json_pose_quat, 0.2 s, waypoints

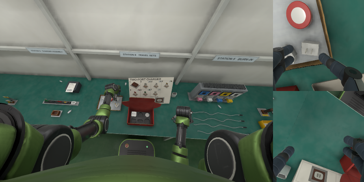R 359 -332 184, 0 0 -100, -57 82 0, 94, tips 0 -56 145, 12 55 147, -12 55 147. L 588 221 65, -8 3 -100, 93 -36 -8, 47, tips 0 9 146, 12 -55 147, -12 -55 146. Base. Camera 100 3 1014, 50 2 -86, 5 -100 0
{"right": {"position": [0.359, -0.332, 0.184], "rotation": [0.001, -0.298, 0.955, -0.001], "gripper": 0.094, "thumb": [0.000, -0.056, 0.145], "index": [0.012, 0.055, 0.147], "middle": [-0.012, 0.055, 0.147]}, "left": {"position": [0.588, 0.221, 0.065], "rotation": [0.034, -0.825, -0.564, 0.023], "gripper": 0.047, "thumb": [0.000, 0.009, 0.146], "index": [0.012, -0.055, 0.147], "middle": [-0.012, -0.055, 0.146]}, "base": [0.000, 0.000, 0.000]}

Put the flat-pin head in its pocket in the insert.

{"right": {"position": [0.359, -0.332, 0.183], "rotation": [0.001, -0.298, 0.955, 0.000]}, "left": {"position": [0.590, 0.222, 0.043], "rotation": [0.035, -0.822, -0.568, 0.021], "index": [0.012, -0.054, 0.147], "middle": [-0.012, -0.054, 0.146]}}
